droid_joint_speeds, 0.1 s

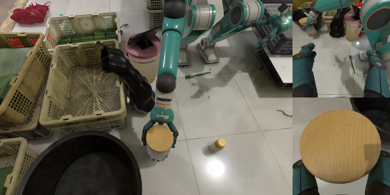R joints 55 7 30 65 -2 -28 88, 646 -358 172, 69 -18 -70, -24 -97 0, 91, tips 0 -55 146, 12 53 147, -12 53 147. L joints 25 55 -27 127 84 -40 20, 301 65 364, 0 -87 -50, -100 2 -3, 126, tips 0 75 145, 12 -74 147, -12 -74 147. Torso joints 94. Camera 825 -424 800, -53 5 -85, 11 99 -1

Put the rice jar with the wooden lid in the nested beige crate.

[-0.12, -0.08, -0.02, 0.53, 0.02, -0.39, -0.03, 0.40, 0.000, 0.000, 0.000, 0.000, 0.000, 0.000, 0.000, 0.000, 0.000, 0.00, 0.00, 0.00, 0.00, 0.00, 0.00, 0.01, 0.00, 0.000, 0.000, 0.000, 0.000, 0.000, 0.000, 0.000, 0.000, 0.000, 0.000]
